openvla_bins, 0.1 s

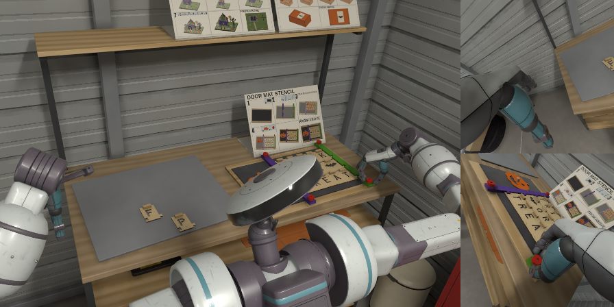R 605 109 1735, -5 85 53, -87 -30 39, 31, tips 22 32 153, 30 83 155, 6 83 154. L -470 169 1041, -6 85 52, 65 43 -62, 119, tips 21 14 152, 30 -130 154, 6 -130 154. Base. Camera 1021, 6 -85 -53

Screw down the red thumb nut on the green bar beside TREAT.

128 128 128 128 128 128 58 128 131 128 128 125 128 128 125 128 128 128 128 128 128 128 255 128 128 128 128 128 128 128 128 128 128 128 128
